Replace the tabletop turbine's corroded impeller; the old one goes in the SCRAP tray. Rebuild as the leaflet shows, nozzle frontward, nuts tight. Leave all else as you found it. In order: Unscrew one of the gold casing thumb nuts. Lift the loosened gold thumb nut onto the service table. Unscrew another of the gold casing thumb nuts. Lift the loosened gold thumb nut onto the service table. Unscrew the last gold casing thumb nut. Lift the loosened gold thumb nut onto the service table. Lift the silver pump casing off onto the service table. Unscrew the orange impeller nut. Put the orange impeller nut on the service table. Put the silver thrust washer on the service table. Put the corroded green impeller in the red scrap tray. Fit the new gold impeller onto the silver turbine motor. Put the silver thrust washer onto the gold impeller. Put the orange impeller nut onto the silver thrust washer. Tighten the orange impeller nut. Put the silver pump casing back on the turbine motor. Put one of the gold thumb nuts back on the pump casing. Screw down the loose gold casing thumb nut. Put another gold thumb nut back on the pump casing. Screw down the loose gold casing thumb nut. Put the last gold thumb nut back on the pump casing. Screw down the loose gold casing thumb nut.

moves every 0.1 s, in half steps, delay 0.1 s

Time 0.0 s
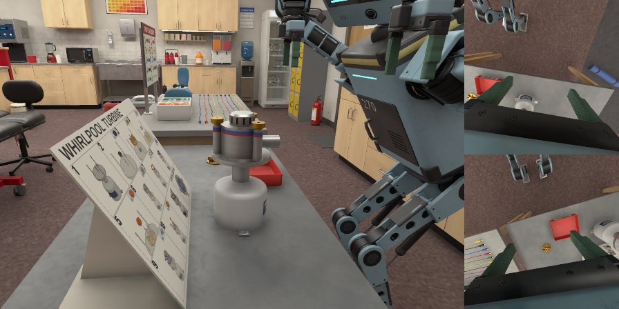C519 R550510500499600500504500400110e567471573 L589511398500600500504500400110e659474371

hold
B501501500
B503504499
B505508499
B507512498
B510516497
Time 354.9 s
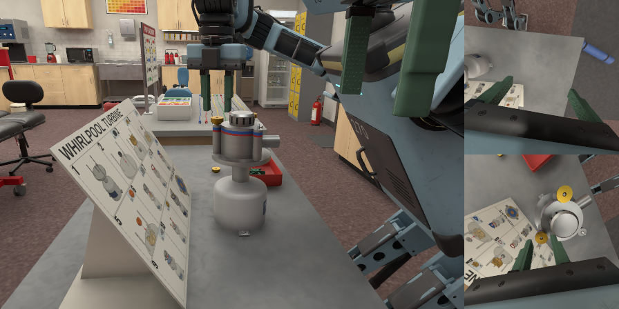C519 R495530406500600500598500481035e518485478 L533511313500600500496500400110e600474280

R500500498500396502500
R500500500500396502500
R500502500500396500500e494518498
R500500500500396500500
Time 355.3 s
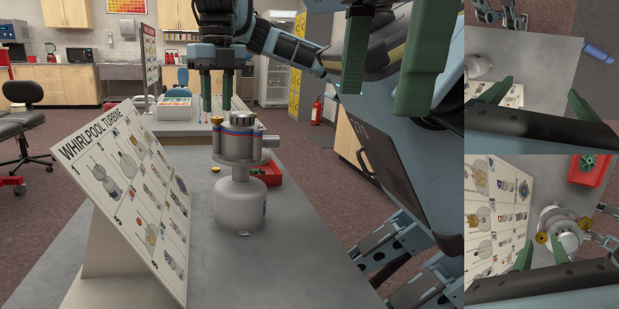C519 R495530406500600500582500558035e517489478 L533511313500600500496500400110e600474280

R500500500498394500500e496512500
R500500500498394500500
R500500500500396502500
R500500500500394502500e496512496
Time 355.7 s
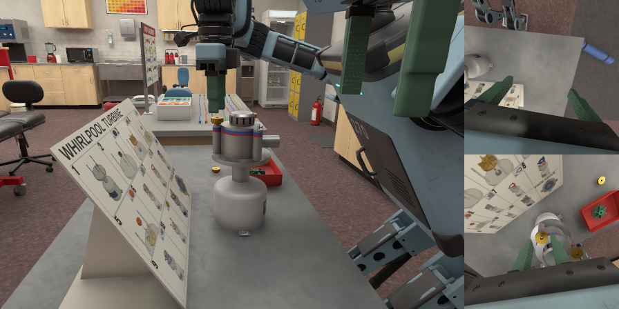C519 R495530406500600500516500599035e516492478 L533511313500600500496500400110e600474280

R500500500500394500500e502494500
R500508500500394500500e504488504
R500516500498402500500e498504502
R500524500498440500500
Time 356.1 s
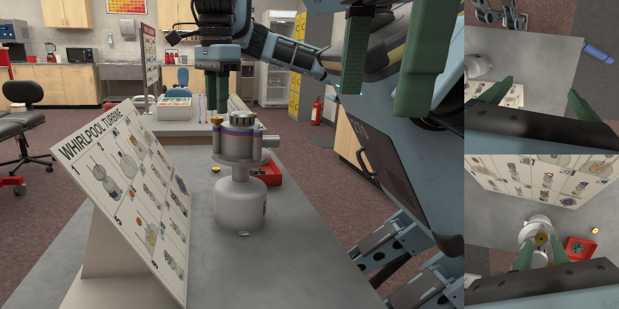C519 R495531406500600500441500580035e516492477 L533511313500600500496500400110e600474280

R500528500500478500500
R500518500
R500506500
hold
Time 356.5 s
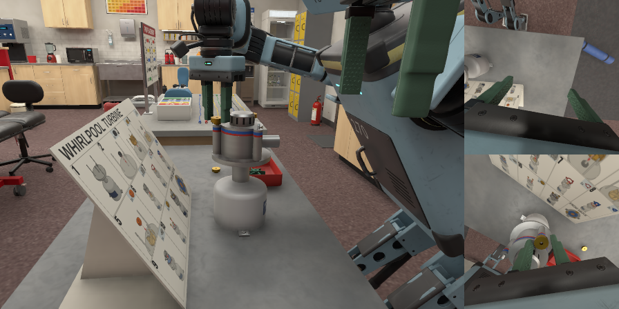C519 R495535406500600500421500561035e515495478 L533511313500600500496500400110e600474280

hold
R500500500500546500481
R500500500500590500500e504486504
R500500500500604500500
R500500500500604500500
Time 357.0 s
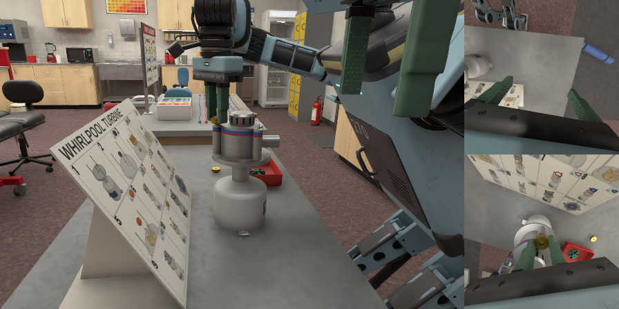C519 R495536405500600500445500584026e515494478 L533511313500600500496500400110e600474280

R500500500502604500500e504486498
R500500500502604498500
R500500500500606498500e506480500
R500500500500606500500
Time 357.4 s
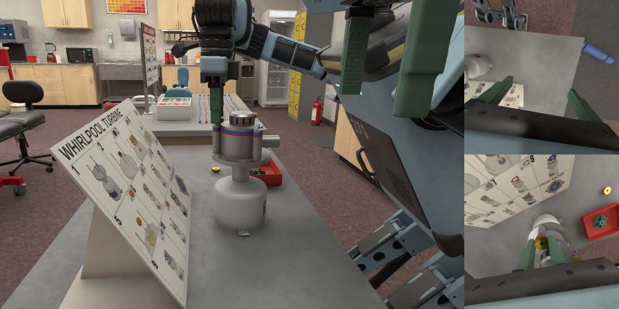C519 R495536406500600500521500598026e516492478 L533511313500600500496500400110e600474280

R500500500502606500500
R500500500502604500500e506482498
R500500500500604500500
R500500500500606498500e508478499
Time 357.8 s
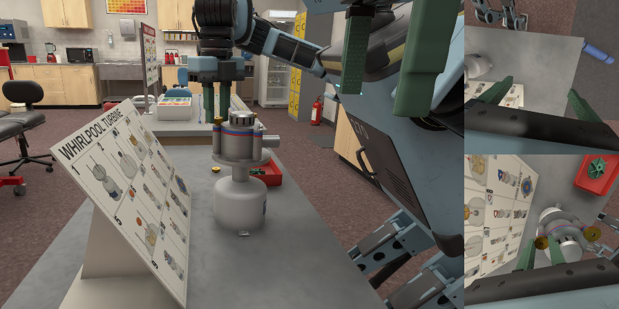C519 R495536406500600500585500553026e517488479 L533511313500600500496500400110e600474280

R500500500500606498500
R500500500500604500500
R500500500500604500500e510476499
R500500500500606500500
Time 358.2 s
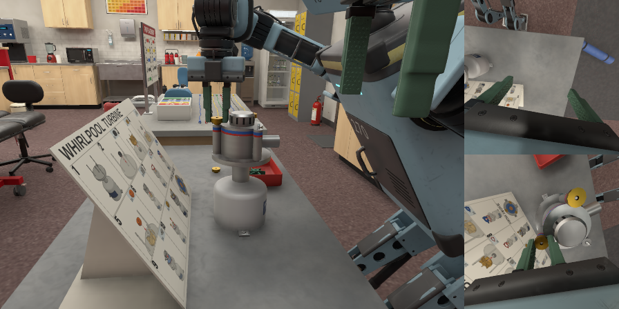C519 R495536406500600500597500477025e519484479 L533511313500600500496500400110e600474280

R500500500500606498500
R500500500500606498500e512474495
R500500500500606498500
R500500500500606498500
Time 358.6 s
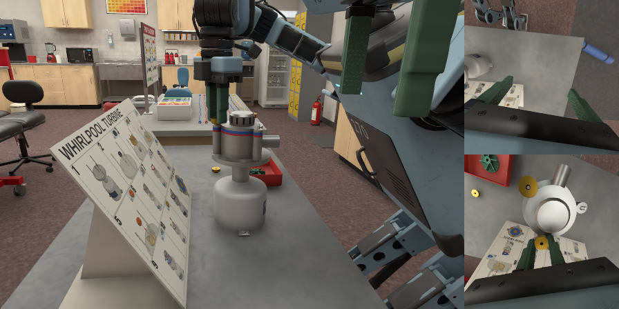C519 R495536406500600500551500414025e521478478 L533511313500600500496500400110e600474280

R500500500500604498500e515474491
R500500500500606500500
R500500500502606500500
R500500500502596498500e517474489
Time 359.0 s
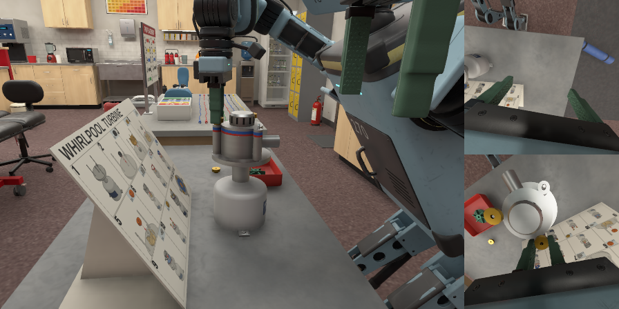C519 R495536406500600499474499404025e524472476 L533511313500600500496500400110e600474280

R500500500500560500500
R500500500500522500500
hold
hold
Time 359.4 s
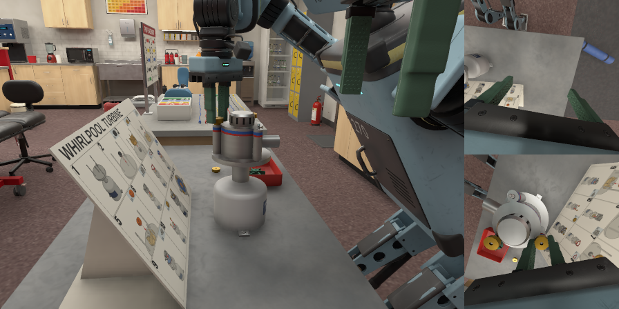C519 R495536406500600500433500426025e526469475 L533511313500600500496500400110e600474280

R500490500500452500510e483526511
R500480500500406500500
R500470500500390500500
R502474500500390500500
